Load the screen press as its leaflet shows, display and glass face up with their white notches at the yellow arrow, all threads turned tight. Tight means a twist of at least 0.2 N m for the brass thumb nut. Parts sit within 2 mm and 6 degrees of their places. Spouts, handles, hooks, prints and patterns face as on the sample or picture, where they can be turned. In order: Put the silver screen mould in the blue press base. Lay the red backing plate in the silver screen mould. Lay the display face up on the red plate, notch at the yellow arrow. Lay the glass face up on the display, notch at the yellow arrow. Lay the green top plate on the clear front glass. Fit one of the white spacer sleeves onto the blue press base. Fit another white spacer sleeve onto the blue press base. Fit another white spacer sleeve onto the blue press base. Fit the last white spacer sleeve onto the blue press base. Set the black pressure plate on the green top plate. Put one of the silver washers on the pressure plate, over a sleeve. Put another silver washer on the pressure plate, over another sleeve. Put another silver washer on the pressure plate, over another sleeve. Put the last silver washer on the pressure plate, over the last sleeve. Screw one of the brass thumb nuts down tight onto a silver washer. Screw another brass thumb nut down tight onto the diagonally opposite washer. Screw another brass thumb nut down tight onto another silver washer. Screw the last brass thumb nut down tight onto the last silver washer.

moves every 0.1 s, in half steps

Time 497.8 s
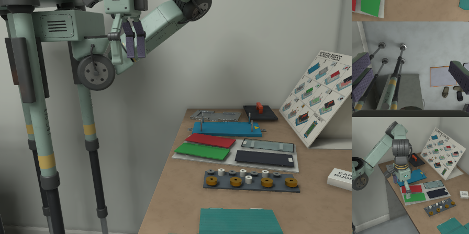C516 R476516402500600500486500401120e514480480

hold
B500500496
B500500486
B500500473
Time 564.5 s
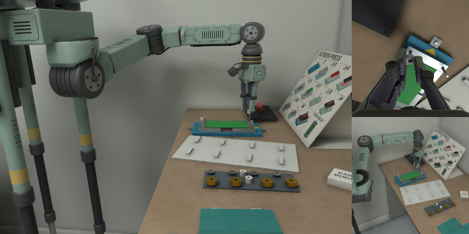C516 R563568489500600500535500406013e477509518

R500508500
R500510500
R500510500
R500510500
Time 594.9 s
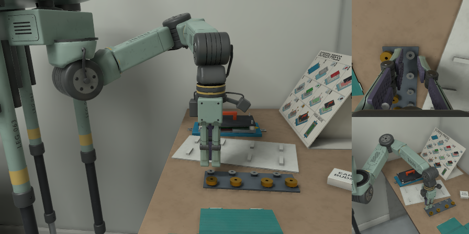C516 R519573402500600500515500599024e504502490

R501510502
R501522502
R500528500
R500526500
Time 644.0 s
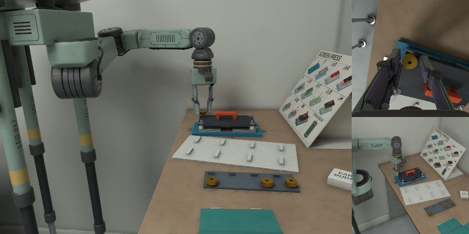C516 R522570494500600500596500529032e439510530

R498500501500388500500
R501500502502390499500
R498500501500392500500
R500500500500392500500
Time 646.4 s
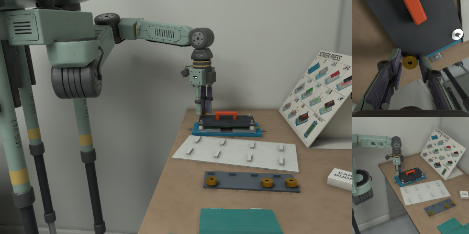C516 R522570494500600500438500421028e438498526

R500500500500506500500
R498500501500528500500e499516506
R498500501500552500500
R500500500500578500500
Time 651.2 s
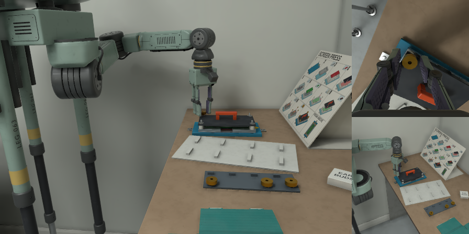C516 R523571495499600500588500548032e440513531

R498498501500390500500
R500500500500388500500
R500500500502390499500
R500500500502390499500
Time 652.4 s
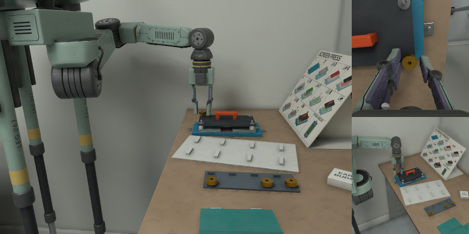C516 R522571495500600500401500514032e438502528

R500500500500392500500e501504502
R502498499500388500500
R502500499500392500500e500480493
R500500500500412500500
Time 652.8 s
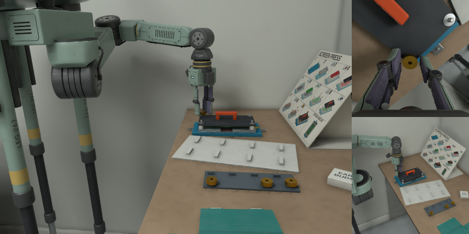C516 R522570494500600500417500444032e438500527

R500500500500434500500e499494498
R500498500500462500500
hold
hold
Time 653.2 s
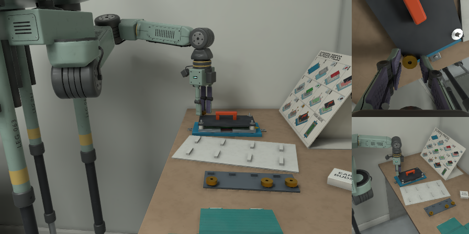C516 R522570494500600500438500421032e438499526

R500500500500502500480
R500500500500506500500
R500500500500524500500
R500500500500546500500
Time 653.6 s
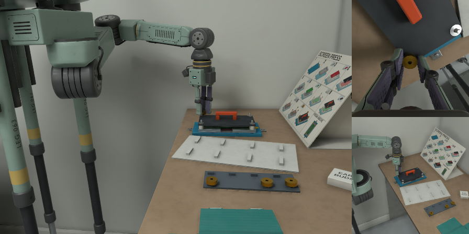C516 R522570494500600500429500430024e438499527

R500500500500572500500e500528510
R500500500500592500500
R500500500500602500500
R500500500500602500500
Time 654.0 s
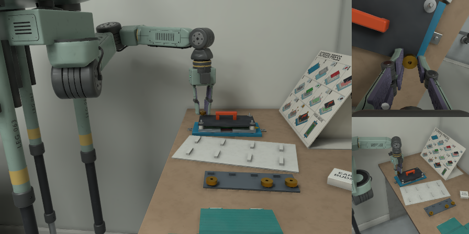C516 R522570495500600500402500482023e439505529

R500500500498604501500
R500500500498602501500
R500500500500604500500e503534508
R500500500500600500500
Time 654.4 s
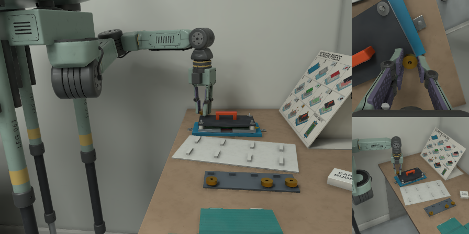C516 R522570495500600500423500563023e439512530

R500500500498598501500
R500500500498594501500
R500500500500586500500
R500500500500578500500
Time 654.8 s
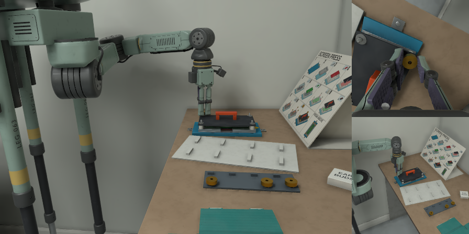C516 R522570495500600500479500598023e440517531

R500500500500574500500
R500500500500574500500
R500500500500574500500
R500500500500574500500
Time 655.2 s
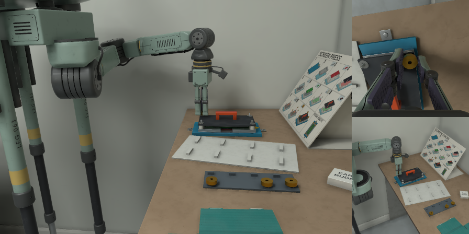C516 R522570495500600500535500594023e441520531

R500500500498574501500
R500500500498572501500
R500500500500572500500
R500500500500574500500
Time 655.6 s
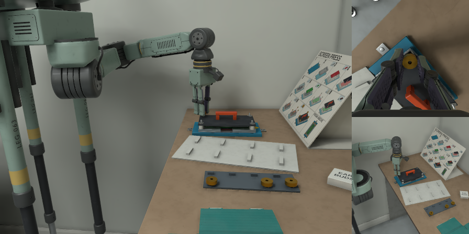C516 R522570495500600500579500562023e441522532

R500500500500574500500e497490499
R500500500500574500500e494482499
R500500500500572500500
R500500500500572500500
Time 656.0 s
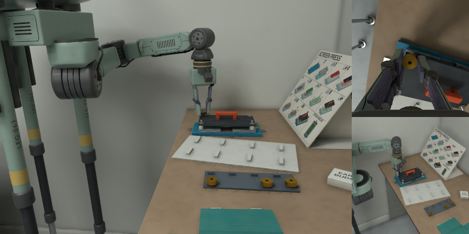C516 R522570494500600500599500511023e441521532

R500500500500574500500
R500500500500574500500
R500500500500574500500
R500500500500574500500e501480497
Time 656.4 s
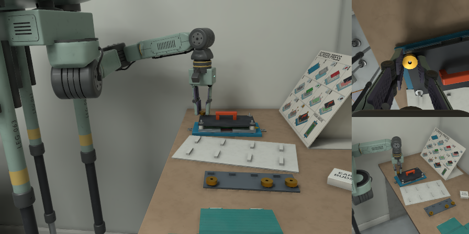C516 R522571494500600500590500457023e441524532

R500500500500572500500
R500500500500574500500
R500500500500572500500
R500500500500572500500
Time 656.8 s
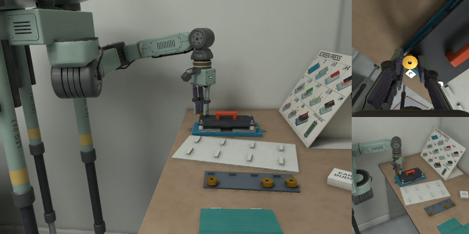C516 R522571494500600500553500415023e441523532

R500500500500572500500
R500500500500574500500
R500500500500574500500
R500500500500570500500
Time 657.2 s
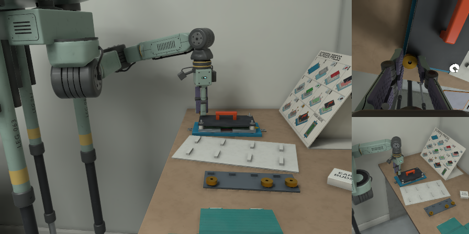C516 R522571494500600500501500400023e441526532

R500500500500560500500
R500500500500544500510
R500500500500524500509
hold
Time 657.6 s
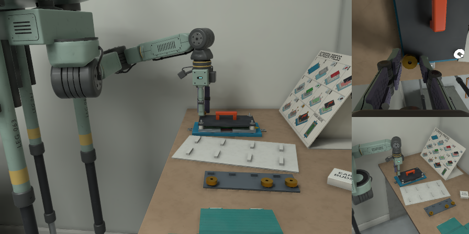C516 R522571494500600500474500404032e442527532

hold
R500500500500496500500
R500500500500478500500
R500500500500454500500
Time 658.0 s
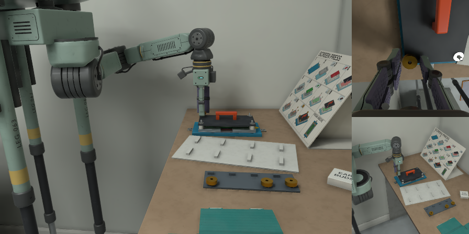C516 R522571494500600500485500401032e442527532

R500500500500428500500
R500500500500410500500
R502500499500400500500
R502500499500400500500
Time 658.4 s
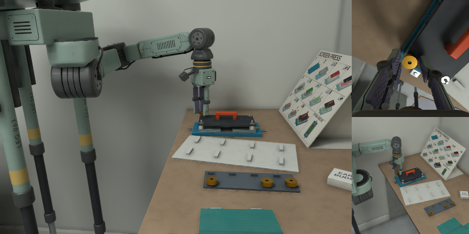C516 R522571494500600500551500414032e441524532

R501500502500402500500
R501500502500402500500
R500500500500400500500
R500500500500400500500
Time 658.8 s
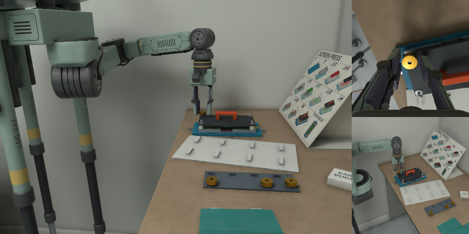C516 R522571494500600500596500472032e441520531

R500500500500404500500
R499500503500404500500
R499500503500402500500
R500500500500402500500
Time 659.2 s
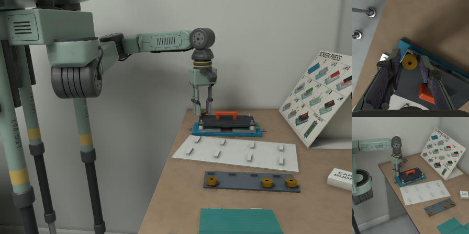C516 R522571495499600500590501544032e440515531

R500500500500402500500
R500500500500404500500
R500500500500418500500
R500500500500440500500
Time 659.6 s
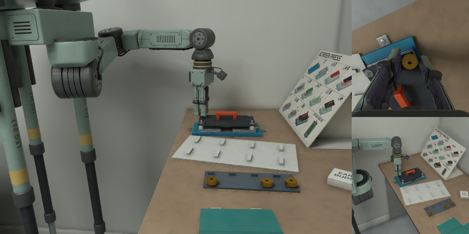C516 R522571495499600500545500589032e440510530

R498500501500468500500
hold
hold
R502500499502500499500
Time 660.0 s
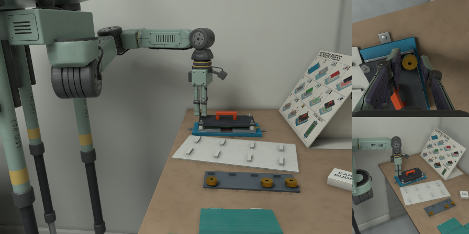C516 R522571495499600500537500593032e439509530

hold
R500500500500500500500
R500500500500500500480
hold
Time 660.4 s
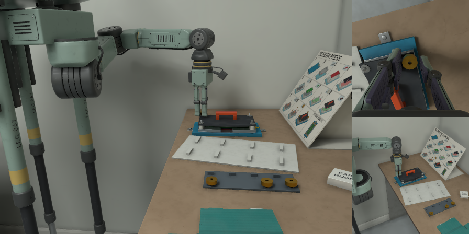C516 R522571495500600500536500593028e439509530

R500498500500504500500
R500498500500518500500
R500498500500534500500
R500500500500552500500
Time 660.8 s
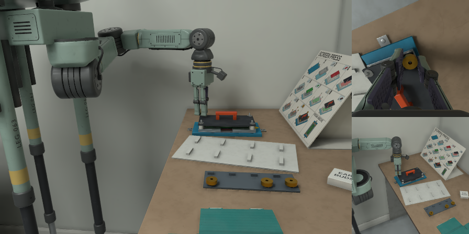C516 R522571495500600500549500587023e439510530

R500500500500566500500
R500500500498572501500
R500500500498572501500
R500500500500572500500
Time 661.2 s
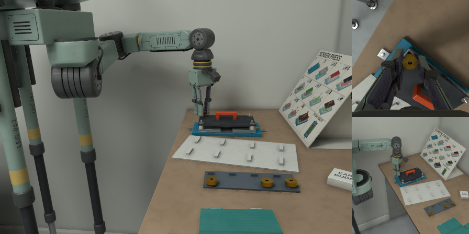C516 R522571494500600500589500545023e440514531

R500500500500574500500
R500500500500572500500
R500500500500572500500
R500498500498572501500
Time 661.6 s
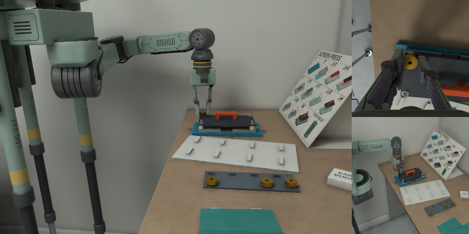C516 R522571494500600500600500492023e440517531

R500498500498572501500
R500500500500572500500
R500500500500574500500
R500500500500574500500
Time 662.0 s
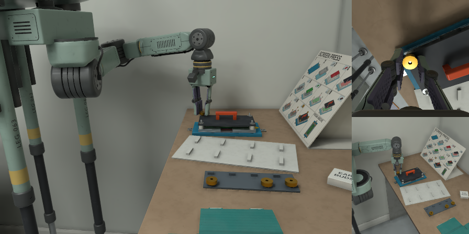C516 R522571494500600500580500440023e441521532

R500500500500572500500
R500500500500572500500
R500500500500572500500
R500500500500574500500
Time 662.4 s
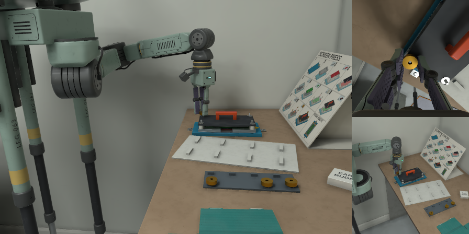C516 R522571494500600500538500407023e441523532

R500500500500572500500
R500500500500574500500
R500498500500570500500
R500498500500560500500
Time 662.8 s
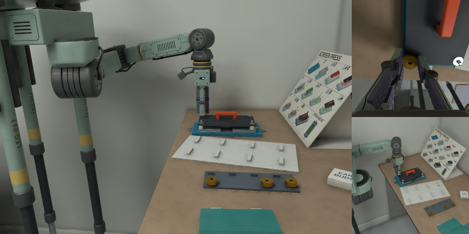C516 R522571494500600500490500400023e442526532

R500498500500542500510
R500498500500524500500
hold
hold
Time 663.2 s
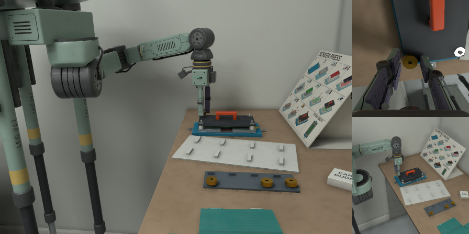C516 R522571494500600500470500405033e442526532

R500502500500496500500
R500502500500478500500
R500500500500452500500
R500500500500426500500
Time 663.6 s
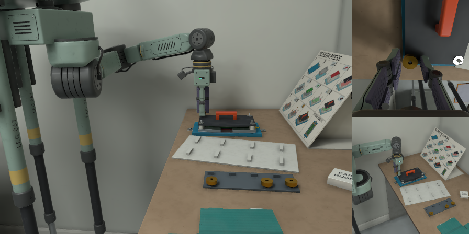C516 R522571494500600500495500400033e442526532

R500500500500410500500
R500500500500402500500
R500500500500398500500
R502500499500398500500
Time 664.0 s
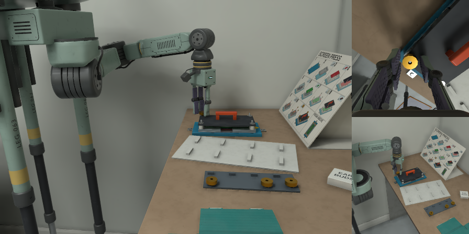C516 R522571494500600500564500423033e441522532

R503498501500398500500
R501500502500402500500
R498500501500400500500
R500500500500398500500
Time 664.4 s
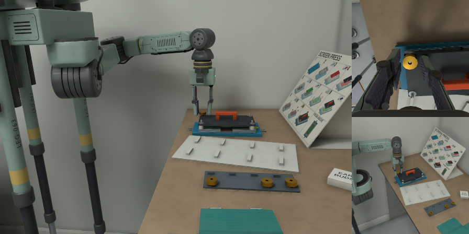C516 R522571494499600500599501489033e441518531

R500500500500402500500
R500500500500402500500
R498500501500398500500
R501500502502398499500
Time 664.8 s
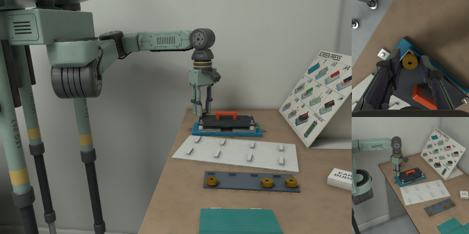C516 R522571495499600500580500560033e440513530

R500500500502400499500
R500500500500400500500
R498498501500398500500
R498498501500400500500
